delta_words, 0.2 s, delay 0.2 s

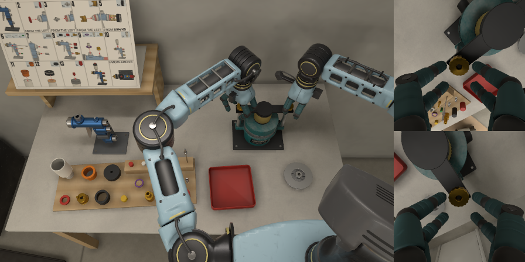R 283 829 547, 0 100 0, 55 0 84, 37, tips 19 -27 131, 19 27 131, -19 26 131, -19 -26 131. L 100 828 546, 0 100 0, 74 0 -67, 36, tips 18 26 131, 19 -26 131, -19 -25 131, -19 26 131. Base. Camera 1032, -4 87 49, 100 4 0

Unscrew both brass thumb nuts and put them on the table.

R left 18 near 9 cw 67 close 1t500500500i500500500m500500500r500500500 L left 6 away 19 cw 67 open 1t500500500i500500500m500500500r500500500 B500500500
